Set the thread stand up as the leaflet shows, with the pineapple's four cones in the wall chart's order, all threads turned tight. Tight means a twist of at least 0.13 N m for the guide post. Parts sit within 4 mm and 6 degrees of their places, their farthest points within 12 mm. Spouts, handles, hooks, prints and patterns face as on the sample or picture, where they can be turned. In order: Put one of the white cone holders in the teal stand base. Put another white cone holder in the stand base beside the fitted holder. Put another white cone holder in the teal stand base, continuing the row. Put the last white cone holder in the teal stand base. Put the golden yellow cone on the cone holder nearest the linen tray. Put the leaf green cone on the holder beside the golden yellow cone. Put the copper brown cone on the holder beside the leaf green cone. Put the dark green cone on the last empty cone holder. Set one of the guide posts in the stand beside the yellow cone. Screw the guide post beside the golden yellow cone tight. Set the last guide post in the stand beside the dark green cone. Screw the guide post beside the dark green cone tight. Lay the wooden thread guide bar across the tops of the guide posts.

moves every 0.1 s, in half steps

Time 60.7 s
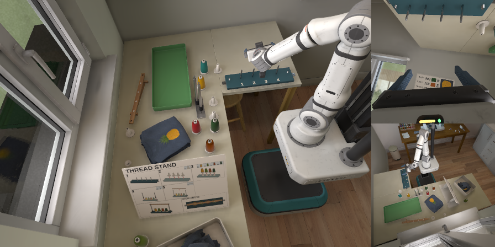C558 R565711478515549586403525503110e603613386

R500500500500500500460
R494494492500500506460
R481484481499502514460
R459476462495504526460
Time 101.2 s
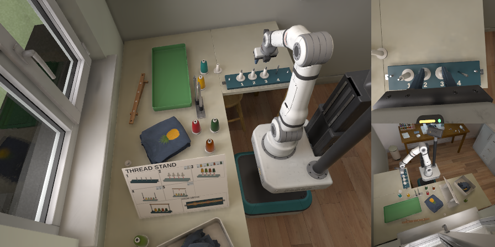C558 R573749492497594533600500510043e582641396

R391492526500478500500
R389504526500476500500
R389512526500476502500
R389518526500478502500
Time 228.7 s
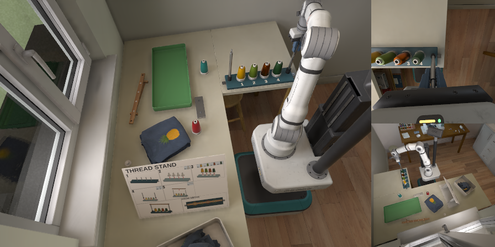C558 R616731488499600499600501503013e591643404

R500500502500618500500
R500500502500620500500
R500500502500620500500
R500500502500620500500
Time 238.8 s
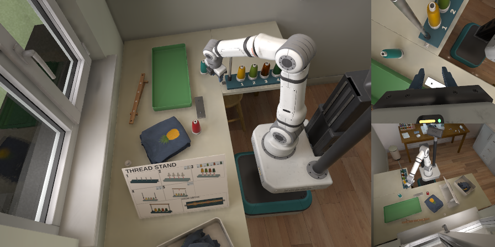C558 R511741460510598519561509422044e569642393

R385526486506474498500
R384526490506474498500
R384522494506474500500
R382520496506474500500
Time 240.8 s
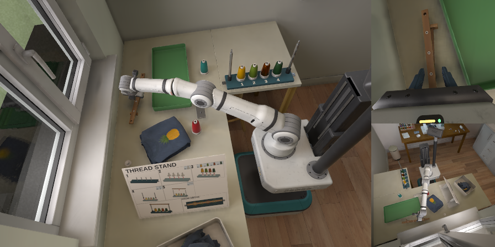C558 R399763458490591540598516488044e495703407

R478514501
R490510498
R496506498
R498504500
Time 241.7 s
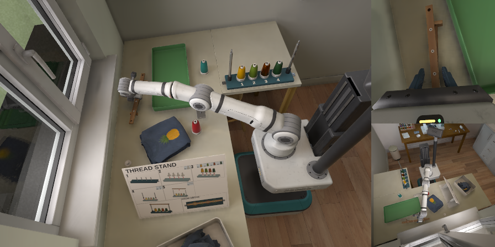C558 R396766458489591541598517489044e492709407

R498544510500498500500
R498534508
R500522504
R498514504
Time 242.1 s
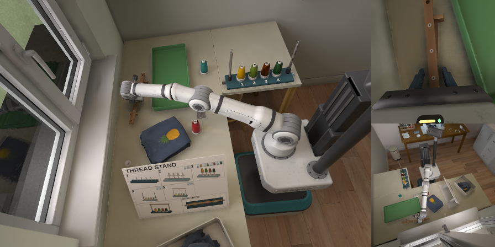C558 R396774459489591540598517490044e491712408

R500506502
R500502502
hold
hold
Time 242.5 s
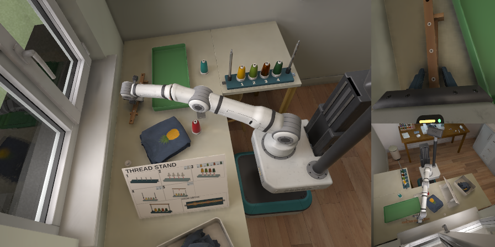C558 R396775460489591540598517490044e491713409

hold
R502498500500500500469
hold
hold
R500500500
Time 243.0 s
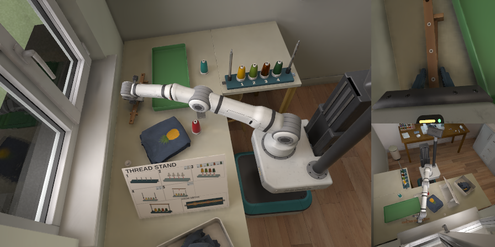C558 R396775460489591540598517490032e491712409

hold
hold
R500498500
R504486500
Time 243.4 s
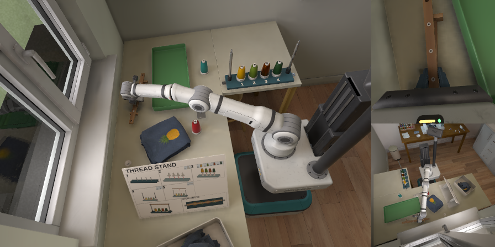C558 R396775460489591540598517490023e491713409

R512468502
R532444507500506500500
R552432512500510500500
R575432519500516500500
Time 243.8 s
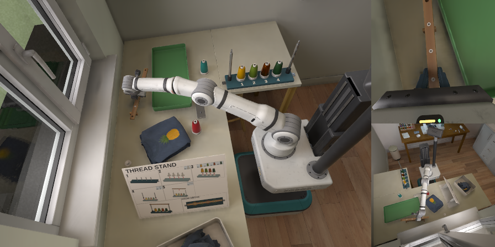C558 R403764461490591541598517486023e496701408

R591438525500518500500
R599444530500520500500
R601448532498522500500
R603452532498522498500
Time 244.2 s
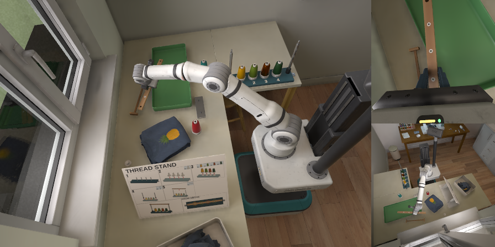C558 R423753467496591541594517472023e509680409

R603454532500524498500
R603454532500524498500
R603454532500524500500
R603454534500524500500
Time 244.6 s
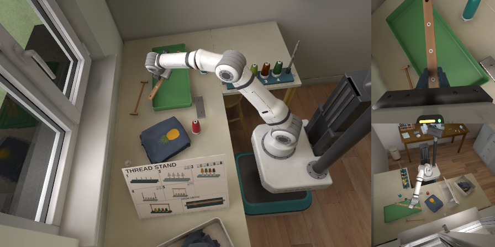C558 R444744474503591542588517457023e522667410

R603454532500526498500
R603456532500528498500
R603456530500528498500
R603454528500526500500
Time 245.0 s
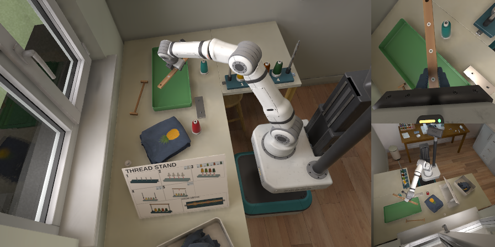C558 R465734480511591540579517441023e534658409

R605454526500526500500
R607454522500528500500
R607454518500528498500
R607454512500528498500
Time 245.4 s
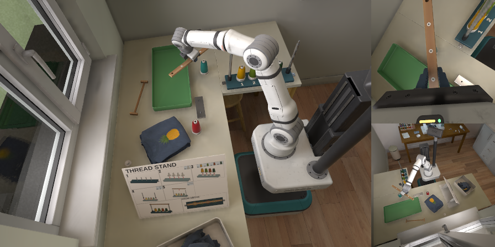C558 R486725485518591537566517427023e546651408

R606454510500526498500
R606454506500526500500
R608454502500526500500
R608454498500528498500
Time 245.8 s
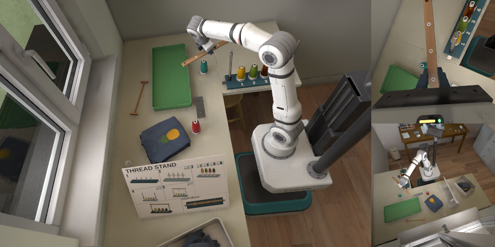C558 R508716486525591533551517416023e558646403

R608454496500526498500
R606456494500526498500
R608456492500526500500
R608456494500526500500
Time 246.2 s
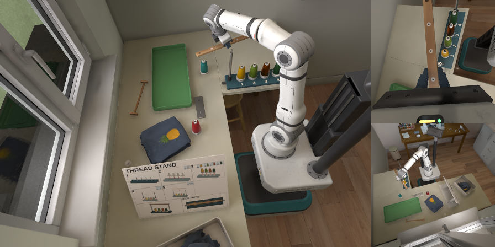C558 R530707485530591528535517408023e569642397

R608458494500524498500
R610464494500522498500
R610474496500522498500
R610496500500522498500
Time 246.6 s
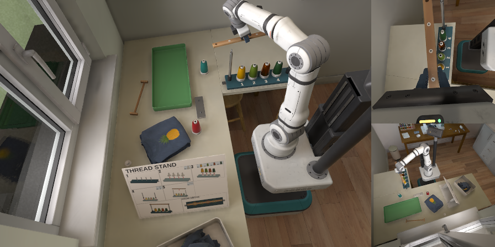C558 R553701484535591523520516403023e577640390

R604520504500520498500
R586542509500518498500
R562552510502514498500
R536548511500510498500
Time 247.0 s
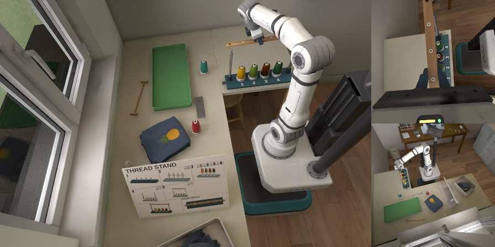C558 R569709485538591519509517402023e580640388

R520536507500506500500
R510524504500504500500
R504514502
R502506500
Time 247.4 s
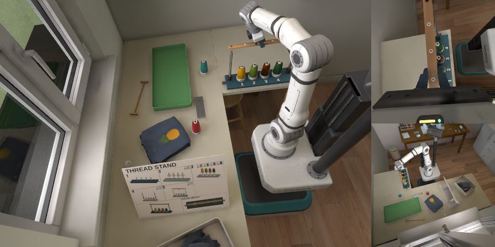C558 R570714486539591518506517402023e579640390

R500504500
R500502500
hold
hold
hold
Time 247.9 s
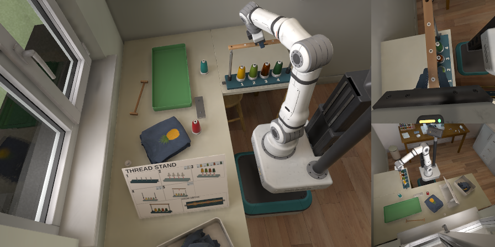C558 R571714486539591518506516402023e579640390

R500506500
R500514500
R502520500
R500520502
